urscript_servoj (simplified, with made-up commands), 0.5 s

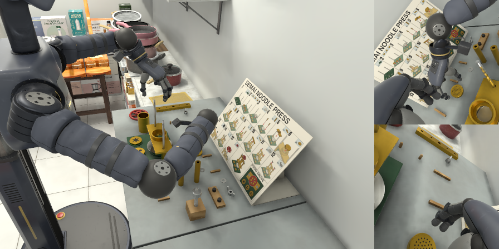R joints 65 36 -73 86 88 -57 -31, 564 -88 44, 0 0 -100, 29 96 0, 62, tips 15 8 125, 24 85 126, 6 85 126, -10 40 66, -21 39 60. L joints 85 31 -68 128 66 -89 56, 420 9 243, 0 1 -100, -81 59 1, 71, tips 15 -4 125, 24 -90 126, 7 -89 126, -10 -40 63, -21 -39 59. Torso joints 641. Base. Camera 224 -850 726, 29 76 -57, 94 -34 4
right: servoj([1.1267, 0.6338, -1.2788, 1.5069, 1.5353, -0.9927, -0.5471])
right: rq_move(90)
right: set_thumb([0.015, 0.008, 0.125])
right: set_index([0.024, 0.085, 0.126])
right: set_middle([0.006, 0.085, 0.126])
right: set_ring([-0.010, 0.040, 0.066])
right: set_little([-0.021, 0.039, 0.060])
left: servoj([1.4791, 0.5331, -1.1929, 2.2272, 1.1580, -1.5480, 0.9822])
left: rq_move(67)
left: set_thumb([0.015, -0.004, 0.125])
left: set_index([0.024, -0.090, 0.126])
left: set_middle([0.007, -0.089, 0.126])
left: set_ring([-0.010, -0.040, 0.063])
left: set_little([-0.021, -0.039, 0.059])
set_torso([0.641])
set_base([0.000, 0.000, 0.0000])

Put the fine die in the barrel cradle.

right: servoj([1.1268, 0.6349, -1.2778, 1.5085, 1.5355, -0.9927, -0.5475])
right: rq_move(89)
right: set_thumb([0.016, 0.009, 0.125])
right: set_middle([0.006, 0.086, 0.126])
left: servoj([1.2170, 1.0697, -1.0224, 2.2509, 1.6121, -1.2185, -0.0521])
left: set_ring([-0.010, -0.040, 0.066])
left: set_little([-0.021, -0.039, 0.060])
set_base([0.000, 0.000, 0.0002])
